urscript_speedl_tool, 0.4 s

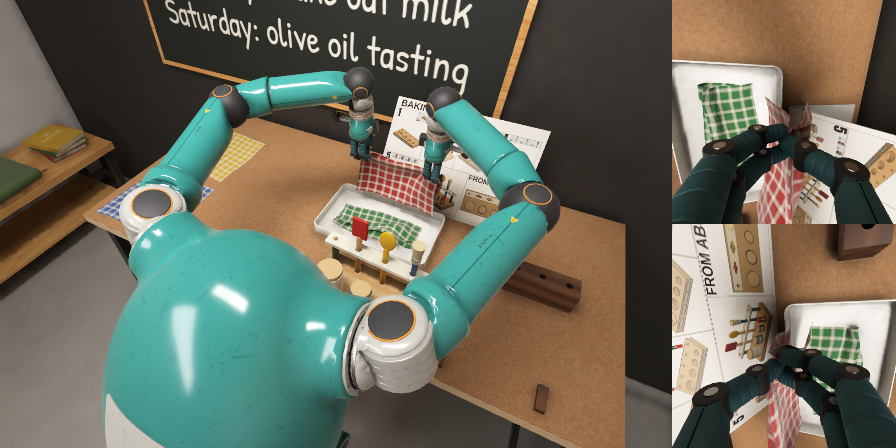R 254 641 808, 12 97 21, -45 24 -86, 0, tips 0 -9 143, 12 4 141, -12 0 146. L 80 641 902, 12 97 21, 46 -24 85, 0, tips 0 5 142, 12 -4 144, -12 -1 146. Base. Camera 828, 0 71 70, 100 0 0

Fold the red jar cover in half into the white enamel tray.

speedl(in_tool([0.000, 0.000, 0.000, 0.00, 0.00, 0.00]), a=5) # right
rq_move(255) # right
set_thumb([0.000, 0.000, 0.000]) # right
set_index([0.000, 0.000, 0.000]) # right
set_middle([0.000, 0.000, 0.000]) # right
speedl(in_tool([0.000, 0.000, 0.000, 0.00, 0.00, 0.00]), a=5) # left
rq_move(254) # left
set_thumb([0.000, 0.000, 0.000]) # left
set_index([0.000, 0.000, 0.000]) # left
set_middle([0.000, 0.000, 0.000]) # left
set_base([0.004, -0.021, 0.000])
